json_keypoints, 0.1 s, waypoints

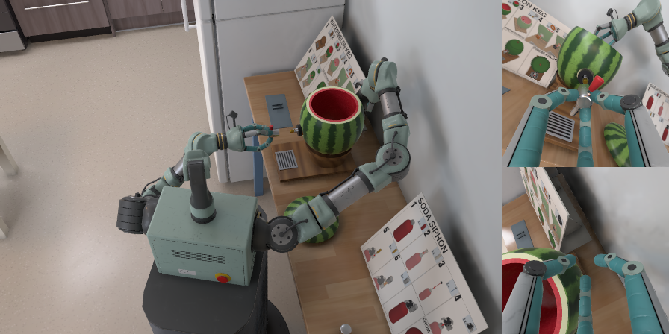R 626 -447 1072, 52 2 -85, -53 -77 -34, 33, tips 0 -25 146, 21 12 146, -21 12 146. L 499 -108 970, 34 -94 0, -46 -17 87, 19, tips 0 17 145, 17 -9 145, -14 -8 145. Base. Camera -753 -299 2286, 63 13 -76, 17 -98 -3
{"right": {"points": [563.5, -449.5, 1174.5, 640.0, -426.2, 1081.2, 611.7, -467.4, 1062.9], "thumb": [0.0, -24.7, 146.4], "index": [21.2, 12.1, 146.5], "middle": [-21.5, 12.4, 146.4]}, "left": {"points": [458.1, 4.5, 969.9, 489.6, -111.7, 986.8, 507.6, -105.3, 953.0], "thumb": [0.0, 16.9, 144.7], "index": [16.9, -9.2, 145.3], "middle": [-13.9, -8.1, 144.6]}, "base": [0.0, 0.0, 0.000]}

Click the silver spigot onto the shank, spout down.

{"right": {"points": [563.7, -450.3, 1170.1, 640.1, -427.1, 1076.7, 611.9, -468.1, 1058.4], "thumb": [0.0, -24.3, 146.4], "index": [20.9, 11.7, 146.1], "middle": [-21.6, 12.3, 146.4]}, "left": {"points": [459.7, -7.0, 969.5, 494.4, -122.0, 980.4, 506.1, -117.8, 958.8], "thumb": [1.0, -4.1, 132.6], "index": [-13.1, 9.8, 121.3], "middle": [11.1, 3.9, 128.5]}, "base": [0.2, 0.2, 0.000]}
